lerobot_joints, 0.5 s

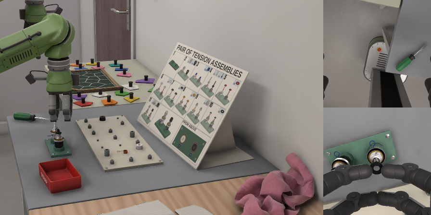R joints -10 -18 33 95 126 140 58, 404 -139 72, 1 0 -100, 21 98 0, 9, tips 19 -12 131, 18 12 130, -18 6 130, -18 -6 130. L joints 0 -51 88 79 110 159 -148, 369 198 201, -1 0 -100, 20 -98 0, 126, tips 18 74 147, 18 -74 147, -18 -74 147, -18 74 147. Torso joints 802. Base. Camera 261 -1535 587, 28 90 -32, 96 -29 2
{"right_j1.pos": -10.2, "right_j2.pos": -18.2, "right_j3.pos": 33.2, "right_j4.pos": 94.7, "right_j5.pos": 125.7, "right_j6.pos": 140.4, "right_j7.pos": 58.2, "right_grip.pos": 7, "right_thumb_x.pos": 18.5, "right_thumb_y.pos": -12.4, "right_thumb_z.pos": 130.5, "right_index_x.pos": 18.4, "right_index_y.pos": 12.5, "right_index_z.pos": 130.5, "right_middle_x.pos": -18.4, "right_middle_y.pos": 6.2, "right_middle_z.pos": 129.9, "right_ring_x.pos": -18.4, "right_ring_y.pos": -5.9, "right_ring_z.pos": 129.9, "left_j1.pos": 0.0, "left_j2.pos": -50.8, "left_j3.pos": 88.0, "left_j4.pos": 79.3, "left_j5.pos": 110.4, "left_j6.pos": 158.9, "left_j7.pos": -147.9, "left_grip.pos": 100, "left_thumb_x.pos": 18.4, "left_thumb_y.pos": 74.0, "left_thumb_z.pos": 146.6, "left_index_x.pos": 18.4, "left_index_y.pos": -74.1, "left_index_z.pos": 146.5, "left_middle_x.pos": -18.4, "left_middle_y.pos": -74.1, "left_middle_z.pos": 146.5, "left_ring_x.pos": -18.4, "left_ring_y.pos": 74.1, "left_ring_z.pos": 146.5, "t1.pos": 801.5, "forward.pos": 0.0, "left.pos": 0.0, "turn_left.pos": 0.0}

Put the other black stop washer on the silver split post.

{"right_j1.pos": -10.1, "right_j2.pos": -18.0, "right_j3.pos": 33.1, "right_j4.pos": 94.2, "right_j5.pos": 125.6, "right_j6.pos": 140.6, "right_j7.pos": 58.0, "right_grip.pos": 0, "right_thumb_x.pos": 18.5, "right_thumb_y.pos": -9.7, "right_thumb_z.pos": 129.3, "right_index_x.pos": 18.4, "right_index_y.pos": 8.4, "right_index_z.pos": 128.4, "right_middle_x.pos": -18.4, "right_middle_y.pos": 2.5, "right_middle_z.pos": 127.9, "right_ring_x.pos": -18.4, "right_ring_y.pos": -1.7, "right_ring_z.pos": 127.9, "left_j1.pos": 0.0, "left_j2.pos": -50.8, "left_j3.pos": 88.0, "left_j4.pos": 79.4, "left_j5.pos": 110.3, "left_j6.pos": 158.9, "left_j7.pos": -147.9, "left_grip.pos": 100, "left_thumb_x.pos": 18.4, "left_thumb_y.pos": 74.0, "left_thumb_z.pos": 146.6, "left_index_x.pos": 18.4, "left_index_y.pos": -74.1, "left_index_z.pos": 146.5, "left_middle_x.pos": -18.4, "left_middle_y.pos": -74.1, "left_middle_z.pos": 146.5, "left_ring_x.pos": -18.4, "left_ring_y.pos": 74.1, "left_ring_z.pos": 146.5, "t1.pos": 801.5, "forward.pos": -0.1, "left.pos": -0.1, "turn_left.pos": 0.0}
